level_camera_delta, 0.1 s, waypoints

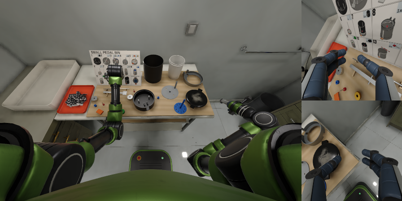R 500 580 322, 26 79 56, 75 20 -63, 50, tips 0 -34 146, 12 33 147, -12 33 147. L -324 577 574, -74 55 40, 68 63 38, 27, tips 0 23 145, 12 -22 147, -12 -21 147. Base. Head 0 58. Camera 1583, 0 85 53, 100 0 0

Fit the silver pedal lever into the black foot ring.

R500500500500500500501t500500499i500501500m500501500 L480520482506465475501t500501500i500500500m500499500 B500500500 E498500
